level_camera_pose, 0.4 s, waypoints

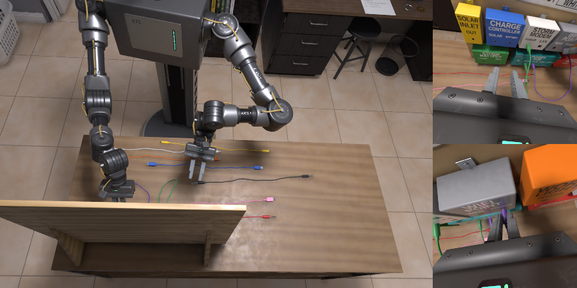R -279 1076 272, 0 83 -56, -100 0 0, 11. L -9 1037 394, -16 57 -81, -98 0 19, 26. Base. Camera 1261, 6 89 46, 100 -7 0
R430769318500583444400500500011 L498759348484557419402500519026 B500500500

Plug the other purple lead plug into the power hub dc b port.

R430769315500582443400500501000 L498760348484557420402500519026
